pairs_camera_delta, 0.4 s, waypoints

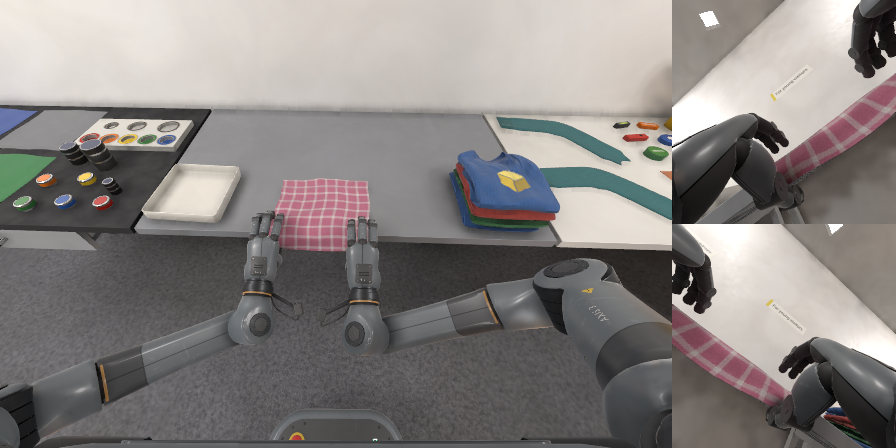R 47 31 646, 4 -48 88, 1 -88 -48, 53, tips 17 14 124, 27 82 125, 6 85 125, -16 82 121. L -143 20 662, 3 -47 88, -2 88 47, 61, tips 17 -9 124, 27 -86 125, 6 -87 125, -16 -85 121. Base. Head 0 50. Camera 1293, 0 -64 -77

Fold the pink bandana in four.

R: position x=+0 y=+7 z=-12 rotation rx=+0.1 ry=+0.0 rz=+0.0 grip=-9 thumb thumb_x=+1 thumb_y=+10 thumb_z=-1 index index_x=-1 index_y=-7 index_z=+0 middle middle_x=+0 middle_y=-4 middle_z=+0 ring ring_x=+0 ring_y=-5 ring_z=+0 | L: position x=-1 y=+7 z=-13 rotation rx=+0.2 ry=+0.1 rz=+0.2 grip=-15 thumb thumb_x=+0 thumb_y=-8 thumb_z=+0 index index_x=+0 index_y=+7 index_z=+0 middle middle_x=+0 middle_y=+7 middle_z=+0 ring ring_x=+0 ring_y=+6 ring_z=+0 | base forward=+0 left=+0 turn_left=+0.0 | head pan=+0.0 tilt=-0.1
